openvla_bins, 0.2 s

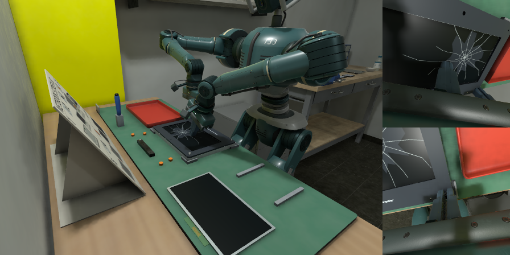R 9 -51 963, -2 91 41, -54 -36 76, 6. L 7 18 820, -25 68 69, -49 -71 51, 0. Base. Camera 392, 2 -91 -41

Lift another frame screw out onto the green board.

128 127 127 128 128 128 0 128 128 128 128 128 128 0 128 128 128
